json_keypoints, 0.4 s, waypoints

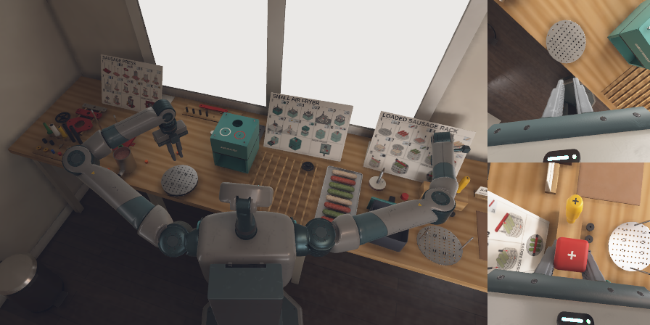R 464 -879 141, -12 -36 -93, -94 33 0, 42. L 489 304 318, 0 0 -100, 55 -83 0, 21. Base. Camera -453 -38 1446, 62 4 -78, 1 -100 -4
{"right": {"points": [478.3, -836.4, 252.0, 492.9, -889.4, 140.9, 434.5, -868.8, 140.7]}, "left": {"points": [489.3, 303.4, 438.2, 500.7, 286.7, 318.2, 478.2, 320.7, 318.3]}, "base": [0.0, 0.0, 0.000]}

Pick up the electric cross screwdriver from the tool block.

{"right": {"points": [477.3, -836.3, 263.2, 487.3, -887.6, 152.1, 438.2, -870.3, 151.9]}, "left": {"points": [489.0, 303.5, 438.3, 500.5, 286.8, 318.3, 478.0, 320.8, 318.4]}}
